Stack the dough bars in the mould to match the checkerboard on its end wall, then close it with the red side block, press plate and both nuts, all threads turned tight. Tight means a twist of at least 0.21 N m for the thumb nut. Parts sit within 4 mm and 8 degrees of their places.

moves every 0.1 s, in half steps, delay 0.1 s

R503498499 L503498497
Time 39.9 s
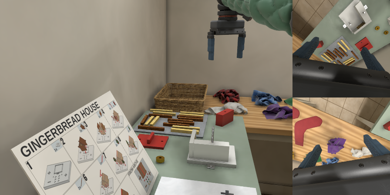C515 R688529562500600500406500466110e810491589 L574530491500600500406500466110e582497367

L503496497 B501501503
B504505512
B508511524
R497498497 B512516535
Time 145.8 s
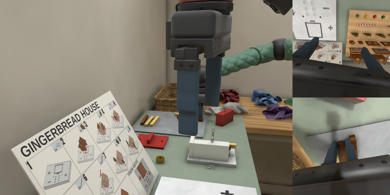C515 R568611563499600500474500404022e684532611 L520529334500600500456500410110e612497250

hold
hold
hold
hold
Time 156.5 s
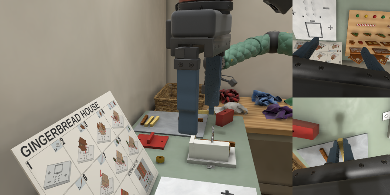C515 R574592524500600501468501405012e669521606 L520529334500600500456500410110e612497250

R525472392498496499500e437488473
R525470392e434488470
R526472395e430488464
R527472391500498500500e423484458
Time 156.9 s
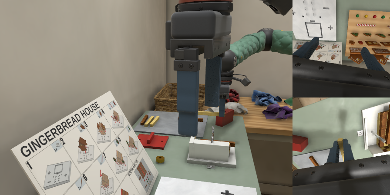C515 R579586501500600500470500405012e656518600 L520530334500600500456500410110e612497250

R526472393e421486453
R526478395497496501500e422490449
R525498399e422500447
R521524410498496499500
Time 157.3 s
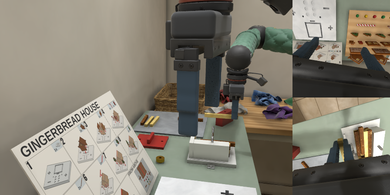C515 R584583479500600500472500404012e641514591 L520529334500600500456500410110e612497250

R515554440
R508570475
R506566496
R506548502
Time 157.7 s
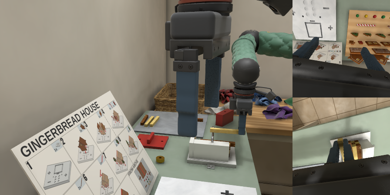C515 R585596471501600500473500404012e633522586 L519530334501600500456500410110e612497250

R504522501
hold
R500498500
hold
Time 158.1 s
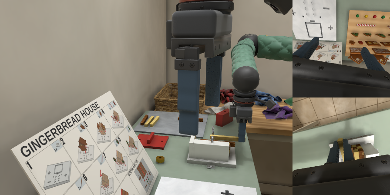C515 R585599471500600500473500404012e633525586 L520529334500600500456500410110e612497250

hold
hold
R503506497
R501512492501498503500e485502489
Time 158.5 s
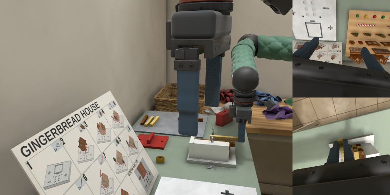C515 R585600471500600500473500404012e633525586 L520529334500600500456500410110e612497250

R498514493
R495506496
R489502503
R481498506
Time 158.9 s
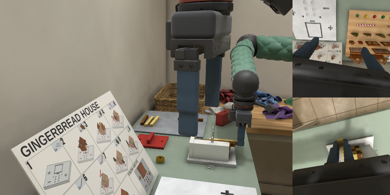C515 R584602470500600500474500403012e631525585 L520529334500600500456500410110e612497250

R480498508
R483498507
R488498505
R491496503
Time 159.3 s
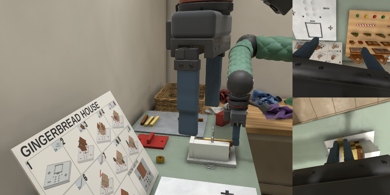C515 R580602471500600500474500403012e631525584 L520529334500600500456500410110e612497250

hold
R499498502500502500510
hold
hold
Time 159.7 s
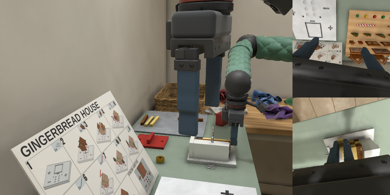C515 R579602471500600500473500404022e630525584 L520529334500600500456500410110e612497250

R502496501
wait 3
R520498496
R538498493
R544498502
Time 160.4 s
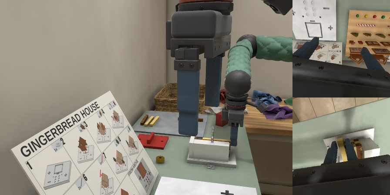C515 R581602471500600500473500404022e631526585 L520530334500600500456500410110e612497250

R536498512
R517498518
R498498518498498499500
R482498515
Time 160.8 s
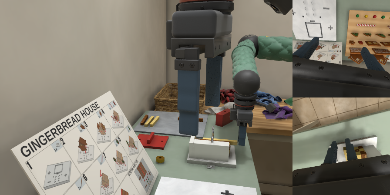C515 R586602473500600500473500404022e635526588 L520529334500600500456500410110e612497250

R476498509500500500500
R476498503
R478498503
R489498503
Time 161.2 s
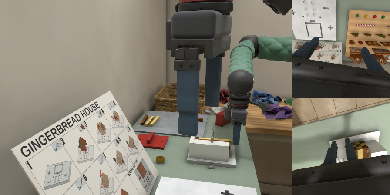C515 R581602474500600500474500404022e634526587 L519530334500600500456500410110e612497250

hold
hold
hold
R506480500e497488497
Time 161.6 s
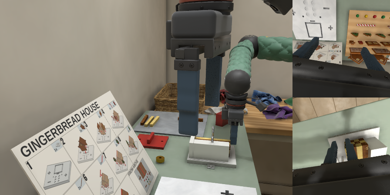C515 R580602475500600500474500404022e634526587 L520529334500600500456500410110e612497250

R509458499500502500500e499474497
R506436502500510500500 Le486508504
R498426506500520500500
R485434514500528500500
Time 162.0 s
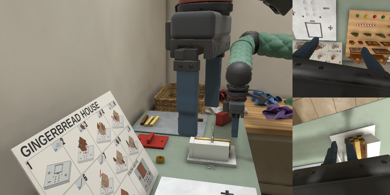C515 R580591475500600500467500406022e635519587 L520529334500600500456500410110e612497250

R471454524500534500500
R452472539500538500500
R440492550500540500500
R431506557500540500500
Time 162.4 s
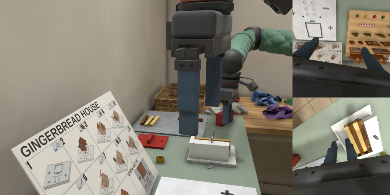C515 R571585482500600500443500418022e637516589 L520530334500600500456500410110e612497250

R430512559500538500500e498508499
R428512561499538502500
R428512559499538502500
R426514560499538502500
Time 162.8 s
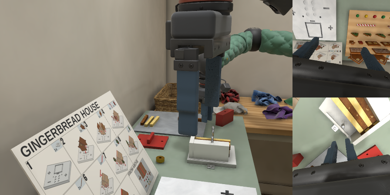C515 R555588494500600499423500436022e638518589 L520529334500600500456500410110e612497250

R426514560502538501500
R426514560502538501500
R428516559499538502500e478514484
R428516561499538502500e475510481
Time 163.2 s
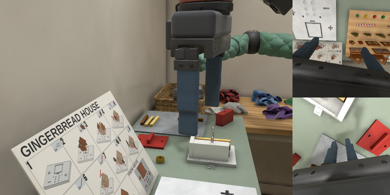C515 R539592507500600500409500459022e636521588 L519530334500600500456500410110e612497250

R428512559501538503500e469514477
R426512560502540501500e466516474
R428514561500540500500
R428514559499538502500
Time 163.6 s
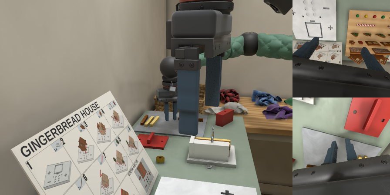C515 R524595519501600500401501486022e631523585 L520529334500600500456500410110e612497250

R428516559501538503500
R423516561501536503500
R423516561502532501500
R431518556500532500500
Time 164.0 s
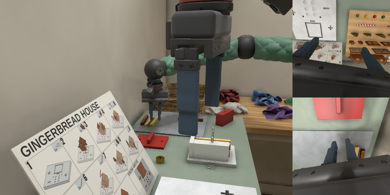C515 R508599531500600500401500512022e625526579 L520529334500600500456500410110e612497250

R448520542499532502500
R473518525501524503500
R490512511501516503500
hold
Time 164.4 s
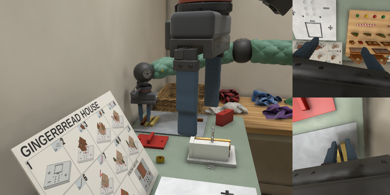C515 R500603537500600500404500529022e621529576 L519529334500600500456500410110e613497250

hold
R502498501500500500500
hold
hold
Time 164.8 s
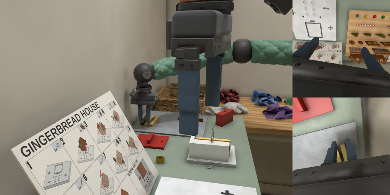C515 R500604537500600500405500530022e621530575 L520529334500600500456500410110e613497250

R504514501
R506528502
R508534509
R508524515
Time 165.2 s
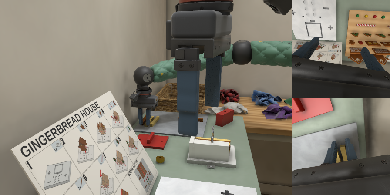C515 R501609538500600500405500530022e621532576 L520529334500600500456500410110e612497250

R510512522
R511502525
R509496518
R506496508
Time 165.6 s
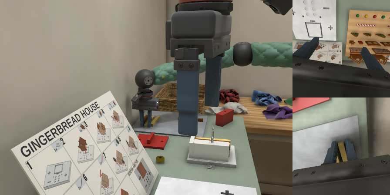C515 R502611542500600500405500530022e623533578 L520529334500600500456500410110e613497250

hold
R501496503502502501489
hold
R502496501500500500500
